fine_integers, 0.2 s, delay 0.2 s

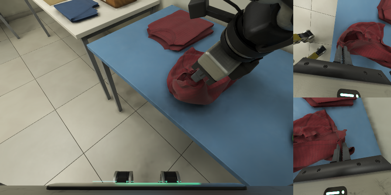R 516 -359 1004, 60 -12 -79, 45 -77 46, 5. L 335 -125 1026, 34 14 -93, 65 -75 13, 4. Base. Head 0 56. Camera 111 0 1262, 56 0 -83, 0 -100 0
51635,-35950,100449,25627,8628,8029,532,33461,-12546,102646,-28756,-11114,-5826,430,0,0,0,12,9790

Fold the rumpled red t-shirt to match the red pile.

51649,-36062,100568,25626,8611,8009,421,33418,-12491,102651,-28771,-11120,-5806,0,1,2,-4,13,9782
